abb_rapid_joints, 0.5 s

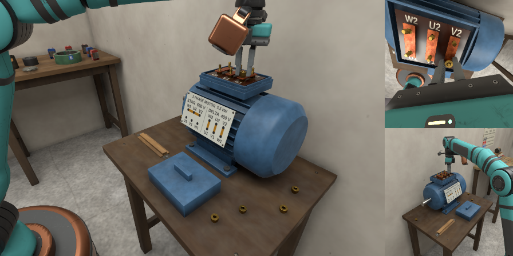R joints 13 19 68 0 92 129, 830 -173 310, 0 0 -100, 62 -78 0, 19. Base. Camera 415 -633 489, 41 75 -52, 88 -48 -1
MoveAbsJ [12.7,19.3,67.9,-0.1,92.5,128.7], vmax, fine, tool0;
g_MoveTo 19.0;
Set_base [0.0,0.0,0.0];

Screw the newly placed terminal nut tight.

MoveAbsJ [12.6,19.2,68.0,-0.1,92.5,149.2], vmax, fine, tool0;
g_MoveTo 0.2;
Set_base [-0.2,0.1,0.0];
